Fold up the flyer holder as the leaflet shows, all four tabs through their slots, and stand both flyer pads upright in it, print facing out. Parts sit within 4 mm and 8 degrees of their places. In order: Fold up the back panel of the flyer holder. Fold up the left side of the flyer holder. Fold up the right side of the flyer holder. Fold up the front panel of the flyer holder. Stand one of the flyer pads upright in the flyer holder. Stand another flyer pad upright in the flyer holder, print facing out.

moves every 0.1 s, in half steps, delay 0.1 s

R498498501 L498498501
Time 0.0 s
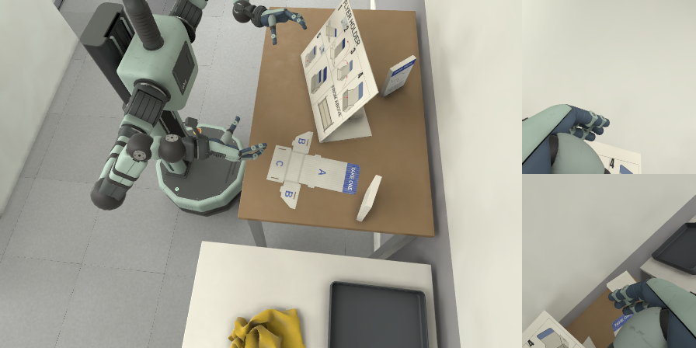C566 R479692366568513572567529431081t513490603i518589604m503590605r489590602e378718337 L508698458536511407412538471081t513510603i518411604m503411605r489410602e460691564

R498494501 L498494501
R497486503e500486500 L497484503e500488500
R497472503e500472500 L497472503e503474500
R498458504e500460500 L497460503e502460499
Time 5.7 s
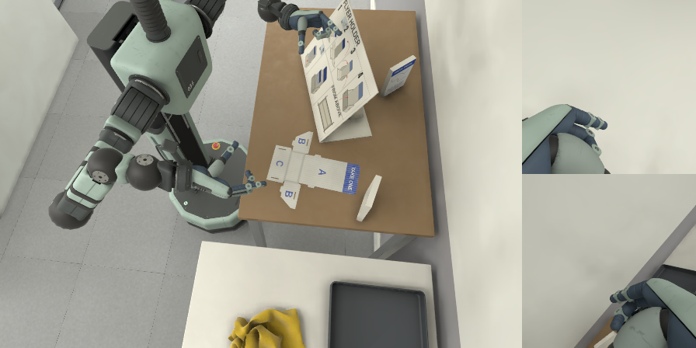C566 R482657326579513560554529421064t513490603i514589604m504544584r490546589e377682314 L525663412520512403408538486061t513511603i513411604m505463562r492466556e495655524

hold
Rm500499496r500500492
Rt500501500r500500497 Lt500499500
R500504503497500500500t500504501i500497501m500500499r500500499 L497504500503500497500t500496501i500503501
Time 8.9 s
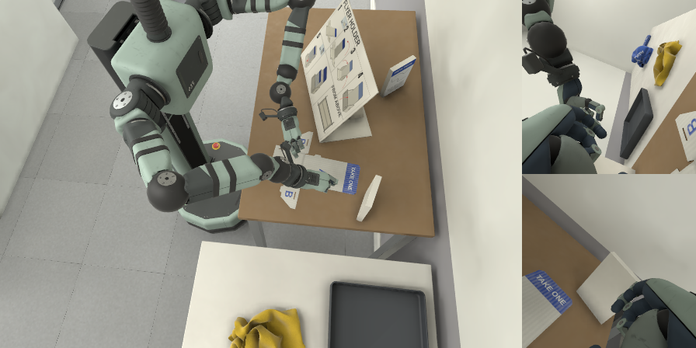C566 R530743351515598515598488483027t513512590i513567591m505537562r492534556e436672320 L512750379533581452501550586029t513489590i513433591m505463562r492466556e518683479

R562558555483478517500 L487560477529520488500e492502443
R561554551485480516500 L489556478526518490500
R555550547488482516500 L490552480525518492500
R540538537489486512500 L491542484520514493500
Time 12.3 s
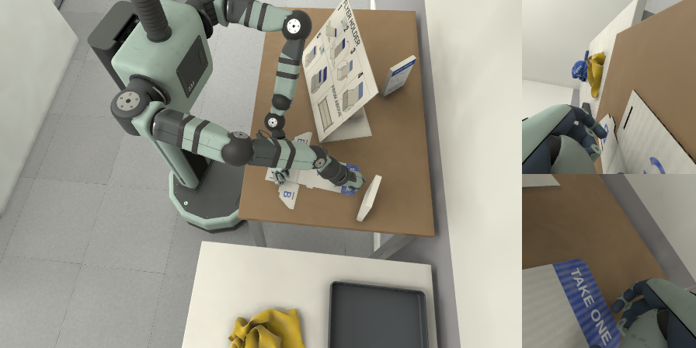C566 R556775361494600500600506503027t513512590i513567591m505537562r492534556e471694356 L502776371535589470526521594028t511488590i513433591m505463562r492466556e513689455

R496508501 L496504501t505501500
R496506501 Lt505501500
Lt505501500
Lt505501500
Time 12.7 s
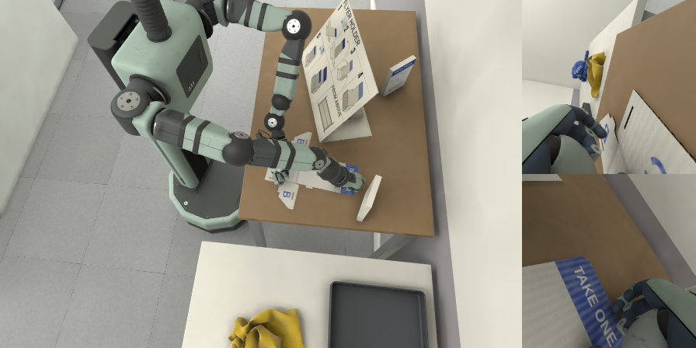C566 R556777361495600500600505503027t513512590i513566591m505537562r492534556e471696357 L501776371535589470526521594028t512488591i513433591m505463562r492466556e513689455

Lt506501500
Ri500502501
R494502500
R494498500i500502502 L494498502e502508506
R496492501i499502502 L496494501
R497482500 L504488502
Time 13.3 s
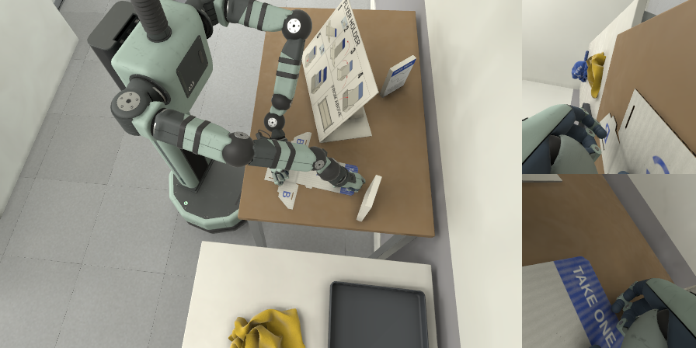C566 R556777361494600500600506503027t513512590i514567591m505537562r492534556e471696357 L501776371535589470526521594028t515489591i513433591m505463562r492466556e514689455

R499476498500502500500 L513486502
R499478498i500500499 L515492502500502500500t497500500
R497486503i500499499 L513504502t496499500
L507510502t496499500
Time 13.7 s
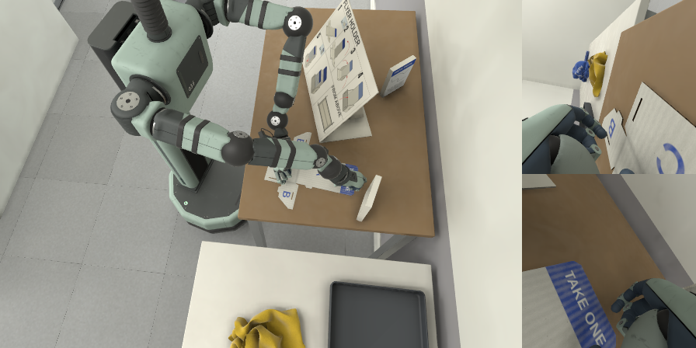C566 R556773360494600500600506502028t513512590i513568592m505537562r492534556e471693356 L504774371535589470527521594029t516489591i513433591m505463562r492466556e514688457

L501512502
L496510501
R497500500 L493508501
R497504500 L489508499
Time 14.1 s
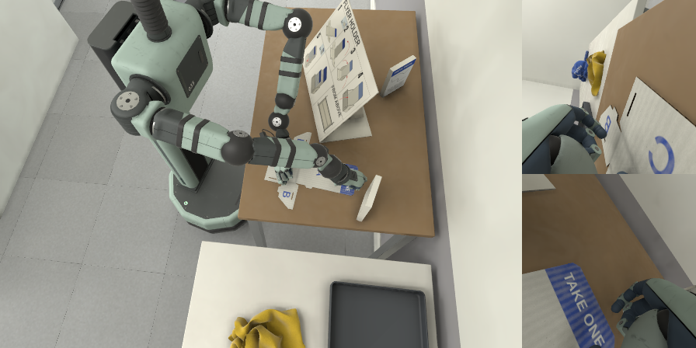C566 R556773361494600500600506502027t513512590i513567591m505537562r492534556e471692356 L504776371535589470527521594028t512488590i513433591m505463562r492466556e514689456

R497508500 L485506498
R497512500 L485506498t503501500
R496514501 L487506498498500501500
R496514501 L490506501t504502500
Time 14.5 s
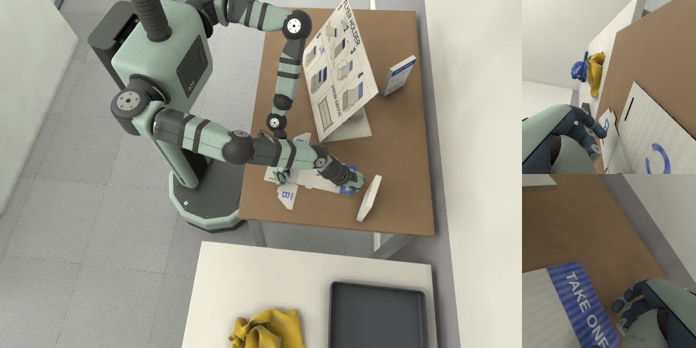C566 R556775361494600500600506502027t513512590i513567591m505537562r492534556e471694357 L503776371535589470527521594028t510488590i513433591m505463562r492466556e514689455

R496512501 Lt505501501
R496508501 Lt506501501
R497506500
Lt507502500
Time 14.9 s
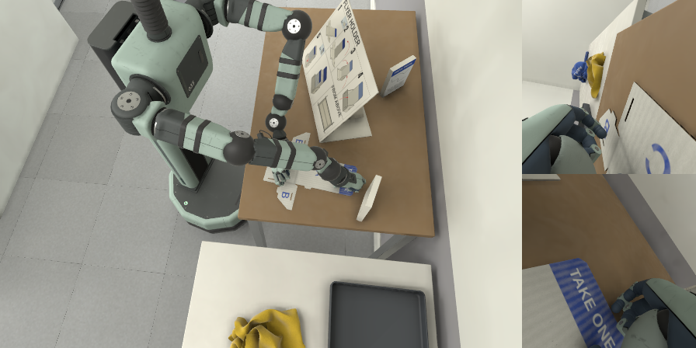C566 R556777361494600500600506502027t513512590i513567591m505537562r492534556e471696358 L502776370535589470527522594028t510488590i513433591m505463562r492466556e514689455

Lt507502500
Lt508502500
Ri500501501
hold
Ri500502501 Lt508502500
R494504500
hold
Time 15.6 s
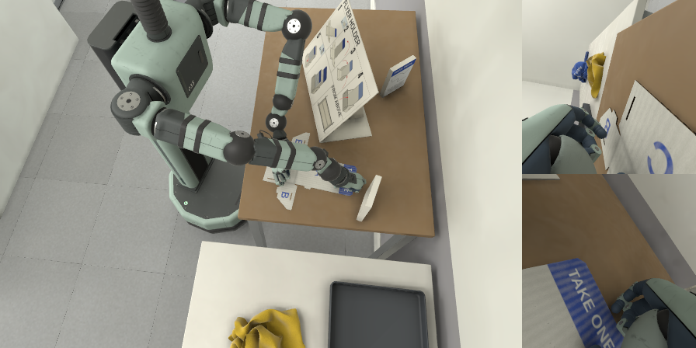C566 R557777361495600500600505502027t513512590i513566591m505537562r492534556e471697358 L502776370535589470527522594028t512488590i513433591m505463562r492466556e514689455

R493506501
L494508502
Ri499503501
R496506501i499503502 Lt507502500
hold
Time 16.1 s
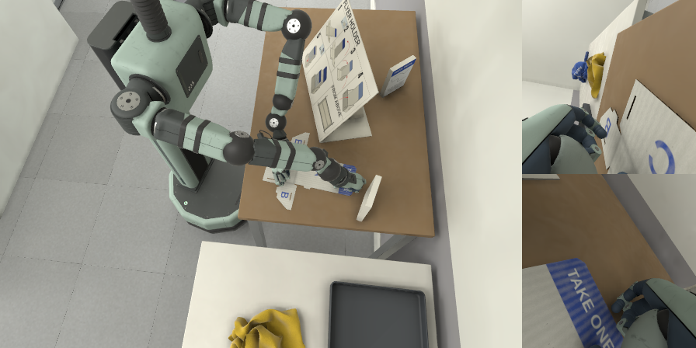C566 R556778361495600500600505502027t513512590i513567591m505537562r492534556e471697358 L502776370535589470527521594028t513489591i513433591m505463562r492466556e514689455

hold
R484504503500500503500 L494512502
R477502507i499504502e491496478 L494514502
R477502507
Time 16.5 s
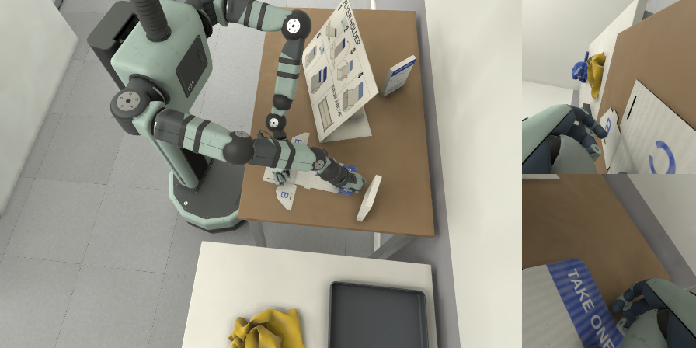C566 R556777361495600500600505502028t513512590i513568591m505537562r492534556e471696357 L502776370535589470527522594028t513489591i513433591m505463562r492466556e513689455

R480504504i500500501 L495516504
R486502502i500498501
R489502502i501495500
R491498502i501493500
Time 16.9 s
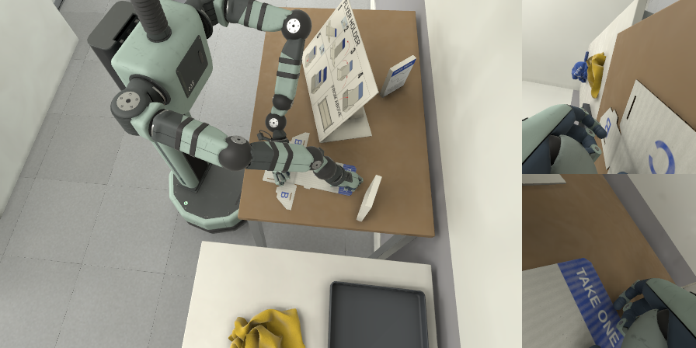C566 R553777362495600500600505502031t513512590i512574593m505537562r492534556e469695353 L502776370535589470527521594028t513488590i513433591m505463562r492466556e514689455

R491492502i501491499
R491482502i502490499
R489472502i502488498
R487464503i502487498
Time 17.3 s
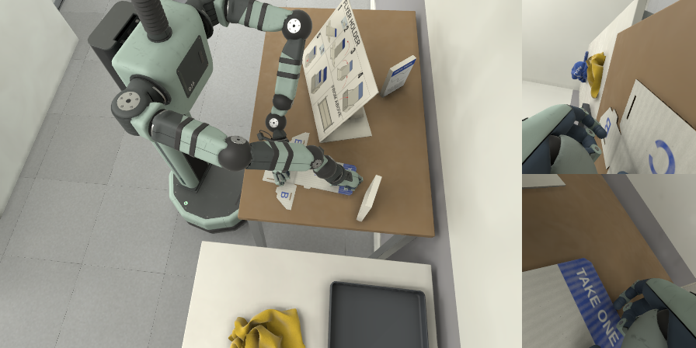C566 R553775362494600500600506502031t513512590i512574593m505537562r492534556e469693352 L502776370535589470527521594028t513488590i513433591m505463562r492466556e514689455

R487458503i502487497
R483452505i502487497
R477446507i502487496 Lt504502501
R471442509501502502500i502486496
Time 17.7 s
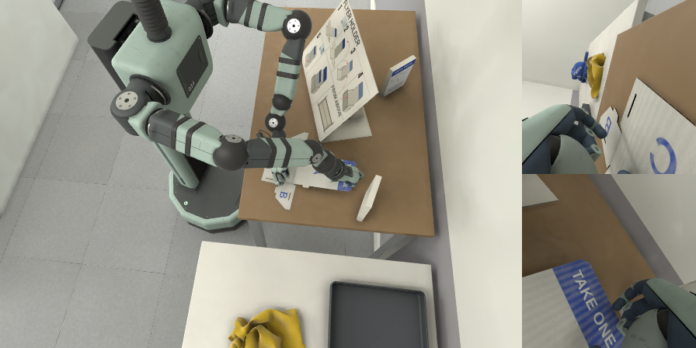C566 R552766362495600500600505502029t513512590i512571592m505537562r492534556e467685349 L502776370535589470527521594028t515488590i513433591m505463562r492466556e514689455

R464442510501504502500
R458444513500508500500i502486497 L500516503t503503501
R455448516500510500500e476464476
R451454517500512500500
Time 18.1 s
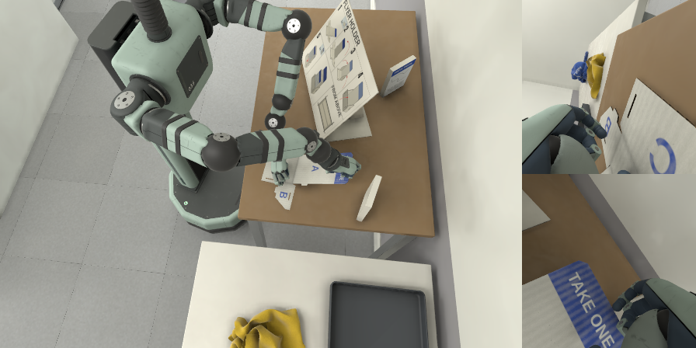C566 R547752364497600500600503497028t513512590i513569590m505537562r492534556e463674344 L501776370535589470527521594028t514488590i513433591m505463562r492466556e513689455

R446460518501512502500i502488498
R446466518500512503500 Lt503502501
R449474518500510503500i501490500
R454484517498508501500i501492501 Lt502502501
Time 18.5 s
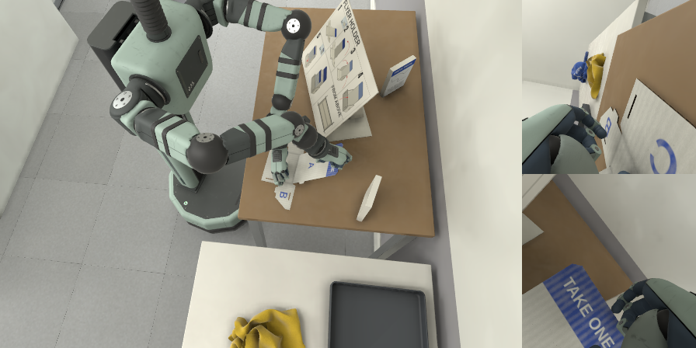C566 R538740367500600501599500488026t513512590i514564589m505537562r492534556e457666339 L501776370535589470526521594028t514489591i513433591m505463562r492466556e513689455

R459492514500506503500
R471502509i500496502
Ri500497503
Ri500499504 Lt502503500
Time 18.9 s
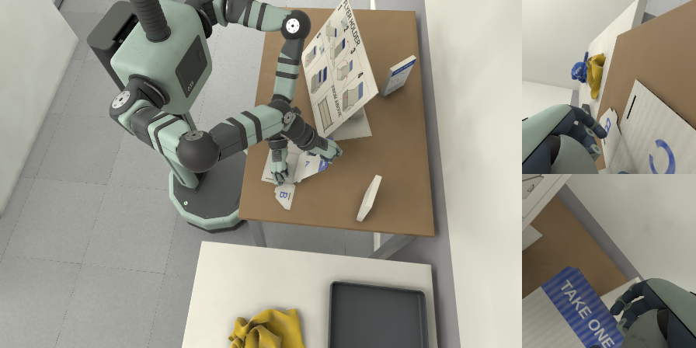C566 R532735369501600501598499482024t513512590i514561589m505537562r492534556e454662338 L501776370535589470527521594028t513488591i513433591m505463562r492466556e513689455

Ri500500504
Ri500500503
Ri500498502
Ri500497501
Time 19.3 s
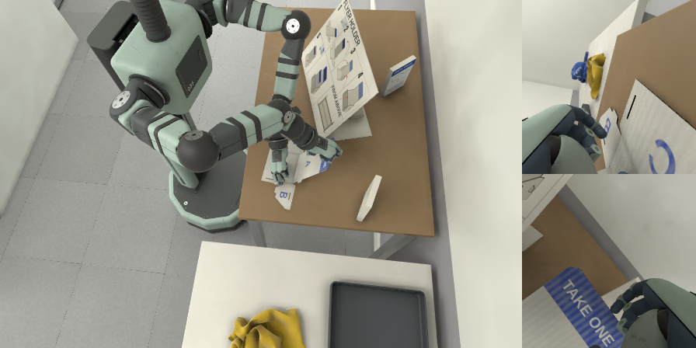C566 R532735369501600501598499482027t513512590i513567592m505537562r492534556e454662338 L501776370535589470526521594028t513489590i513433591m505463562r492466556e513689455

hold
R489512502t500501500i500499501 Lt502502501
R478504506500502503500t500504500i500501500
R467496508
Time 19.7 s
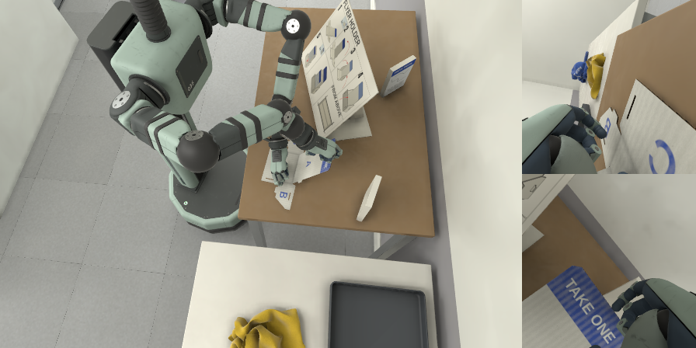C566 R531735370501600501598499483029t513512590i512571593m505537562r492534556e454662338 L501776370535589470526521594028t513489590i513433591m505463562r492466556e513689455

R461492510498504501500t501504500
R461490510498508501500
R461492510500510503500e493490498
R461492510500510503500t500501500e495494497
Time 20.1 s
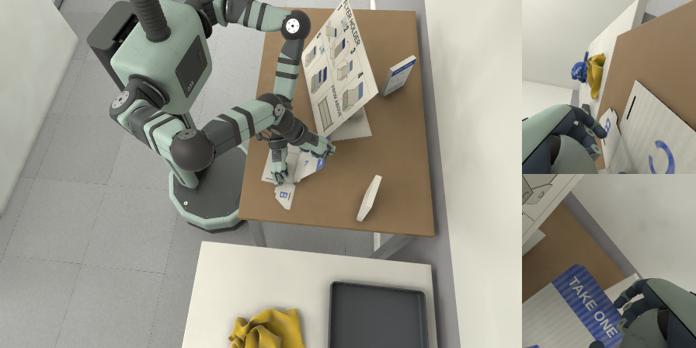C566 R525732372502600500598498479027t514516590i512575592m505537562r492534556e452659337 L501776370535589470526521594028t513489591i513433591m505463562r492466556e513689455

R463496509500508500500e494492500
R466500506500508500500
R469502504500506503500t499496500i500495500
R471504504498504504500t500501500i501490500m500500499r500500499
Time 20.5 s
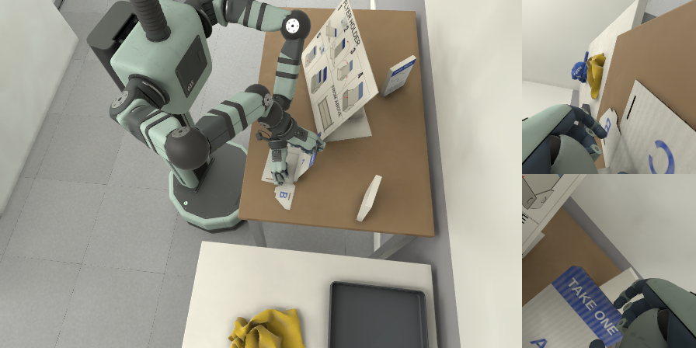C566 R518730374504600500596496473026t514517590i513574592m505537562r492534556e450656337 L501776370535589470526521594028t513488591i513433591m505463562r492466556e513689455

R476506503t500506498i501485498m500500497r500500497
R479508500500502503500t501511497i502483497
R484510500t501510497m500500497
R489510499t501509498i501493499m500500497r500500498
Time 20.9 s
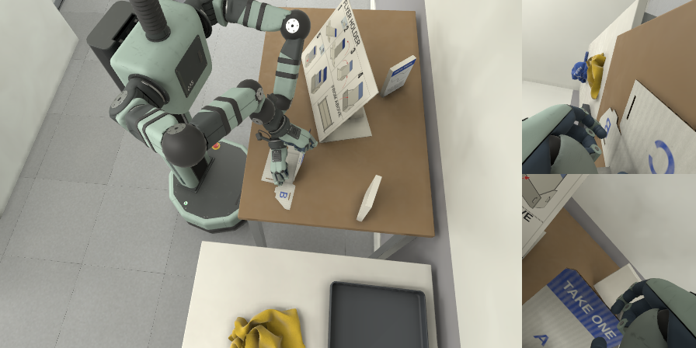C566 R513729375504600499596496471015t514521589i514561588m505537560r492534553e449654337 L501776370535589470526521594028t513488591i513433591m505463562r492466556e513689455

R493508501t501508499i500495501r500500498
R493506501t501507499i500496502m500500497r500500498
Rt501506499i500496502r500500498
Rt501505499i500496502m500500497r500500498 Lt503502500
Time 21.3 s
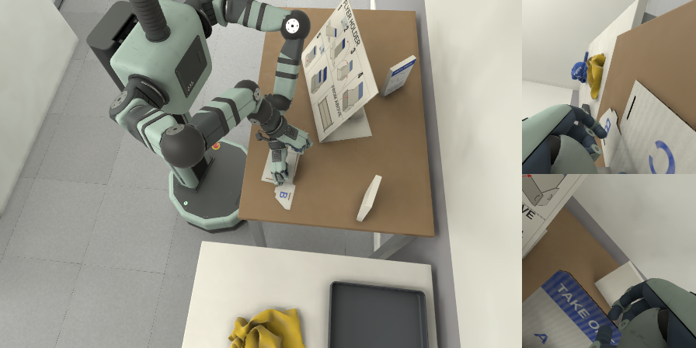C566 R512729375504600499596496471000t515532587i516551586m505537557r492534551e448654337 L501776370535589470526521594028t513489591i513433591m505463562r492466556e513689455

R498506501t500505498i500496501r500500498
Rt500506498i500495501m500500498r500501498
Rt500506498i500496501m500501498
Rt501507498i501495501
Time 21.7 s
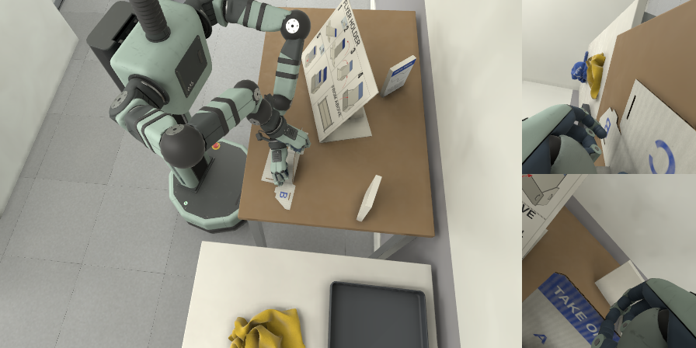C566 R511729375503600499596497471000t516536586i516547586m505537554r492534549e448654337 L501776370535589470526521594028t513489590i513433591m505463562r492466556e513689455

R498508501i501495500r500501499
Rt501508497i501494500
Rt501508496r500501499 Lt502502501
R498512501i500493499 L503514503
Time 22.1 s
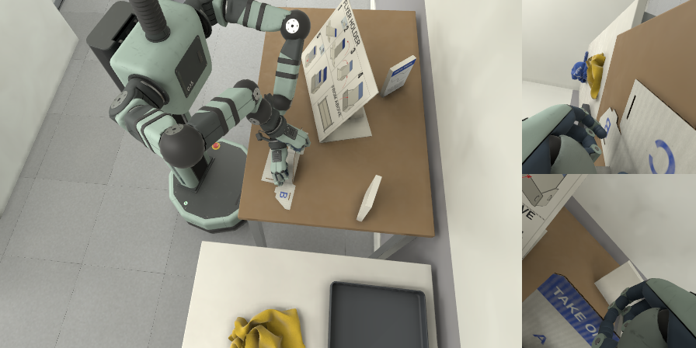C566 R511729375504600499595496471000t516536588i517546588m505538553r492535547e448654337 L501776370535589470527521594028t513489590i513433591m505463562r492466556e513689455

Rt501509495 L503510503
L504504505
Ri501493498 L507496517
L512488535
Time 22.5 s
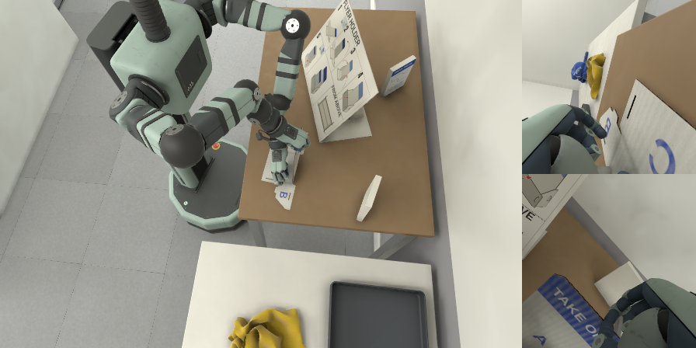C566 R512729375504600500596496471000t515536588i516546588m505538552r492536547e448654337 L501776371535589470527521594028t514488591i513433591m505463562r492466556e513689455

L517484559e519484555
L522486582t498499500e521484575
L526490597t498498499e520480586
L528492598e511484586
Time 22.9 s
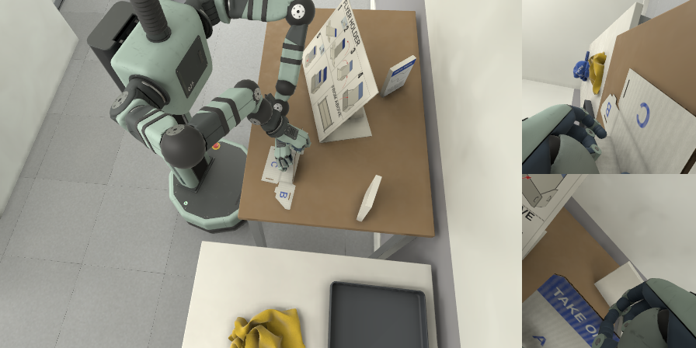C566 R512729375504600500595496471000t515536588i516546588m505538552r492536547e448654337 L506773385535589470526522594030t514490591i513433591m505463562r492466556e517686466

L531494590502498506500e506482583
L532500573505496514500
L536502553507492523500
L537502539509488529500
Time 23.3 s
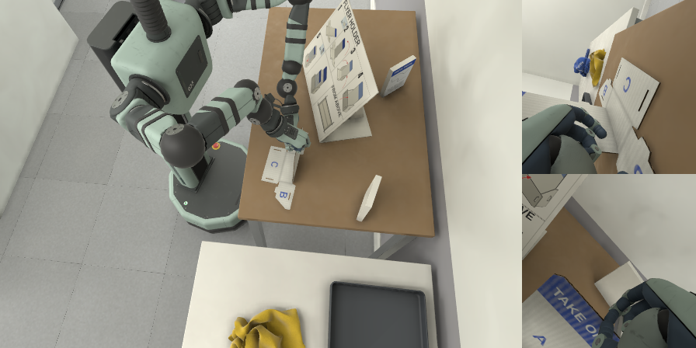C566 R512729375504600500595496471000t515536588i516546588m505538552r492536547e448654337 L512772403529592472523522595028t513488590i513433591m505463562r492466556e518682483

L538502531511486530500
L538502528514486531500
L534504526512488529500
L528506523510490523500
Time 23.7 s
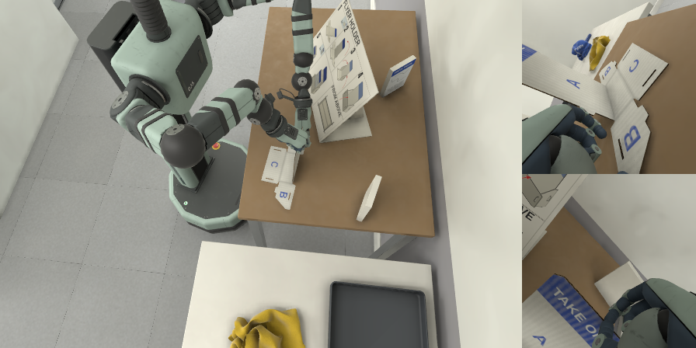C566 R512729375504600500595496470000t515536588i516546588m505538552r492536547e448654337 L520773410510598482509517598028t513488590i513433591m505463562r492466556e517678488

L519512515506492516500
L509514508505496509500
L503516503
L500514500
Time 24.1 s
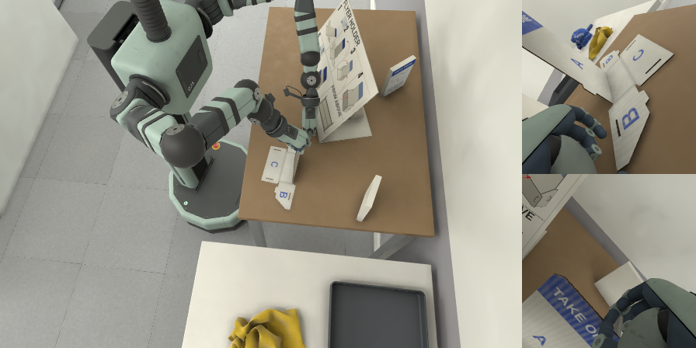C566 R512729375504600500595496470000t515536588i516546588m505538552r492536547e448654337 L523776413500599486503514599028t513488590i513433591m505463562r492466556e517678489

L499512498
L500506500
L500502500
hold
hold
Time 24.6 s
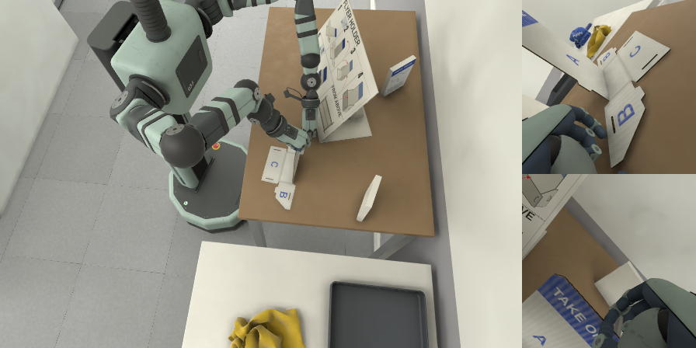C566 R512729375504600500595496471000t515536588i516546588m505538552r492536547e448654337 L523777413500599487503513599028t513488590i513433591m505463562r492466556e518680488

R496510501 L496502493
R496508501 L494500487t499501501
L493500483
L494500484
L495502488
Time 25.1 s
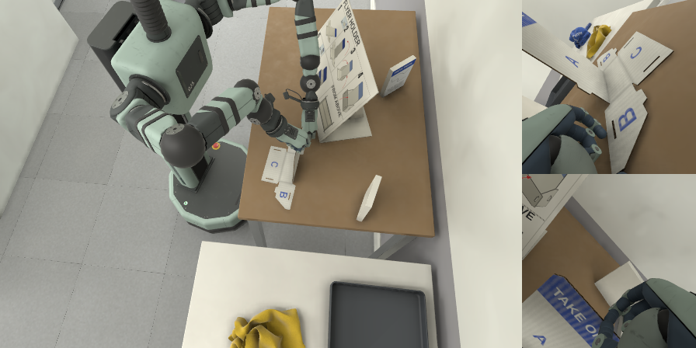C566 R512729375504600500595496471000t515536588i516546588m505538552r492536547e448654337 L522777410500599487503513599028t512489591i513433591m505463562r492466556e518680486

L496502493t501500500
L496500493498500501500
L495496494496500501500
L496492495496500501500t502499500
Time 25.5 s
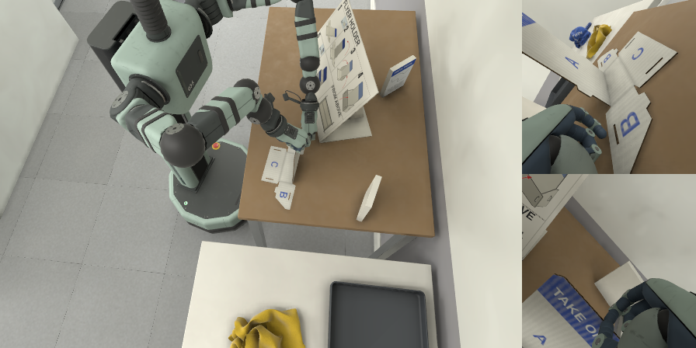C566 R512729375504600499595496471000t515536588i516546588m505538552r492536547e448654337 L522777409500599487503513599030t512490591i513433591m505463562r492466556e518680485

L496488495494498502500t502498499
L496478495487496503500
L496470493483496505500t502497499
L496464493477496507500
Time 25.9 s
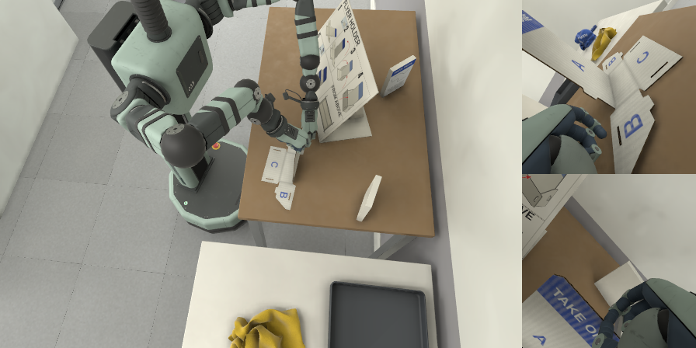C566 R512729375504600500595496470000t515536588i516546588m505538552r492536547e448654337 L522775409499598482501518598030t512490591i513433591m505463562r492466556e518680488

L495460488473494508500t502497499
L494460484471492509500t502497499
L494460481472492511500e495526537
L491462478471492512500e497532527
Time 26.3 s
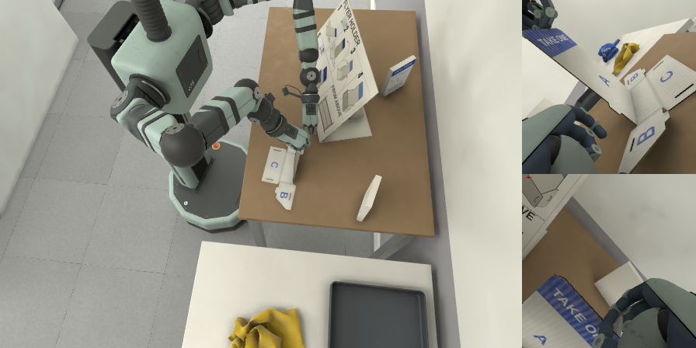C566 R512729375504600499595496470000t515537588i516546588m505538552r492536547e448654337 L522767408495594465495535594029t513489591i513433591m505463562r492466556e517682495

L492466475471492512500e497532518
L491470471471492512500
L492472473472492511500
L493474477472492511500t499501500
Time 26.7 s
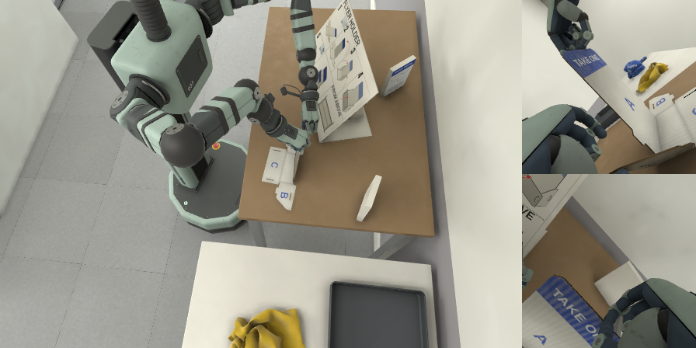C566 R512729375504600500595496470000t515537588i516546588m505538552r492536547e448654337 L521759402489584446486552584027t514487590i513433591m505463562r492466556e516688500

L493478477474492510500
L492484475478494509500
L490488474485496508500t499501500
L490492474490498506500
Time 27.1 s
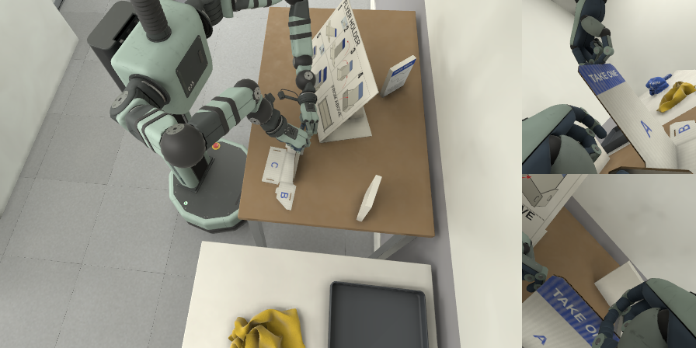C566 R512729375504600499595496470000t515537588i516546588m505538552r492536547e448653337 L519754397487572431478565572027t513488590i513433591m505463562r492466556e516695500

L492492475490498504500
L493496477493498504500
L493496480
L494498481497500500500
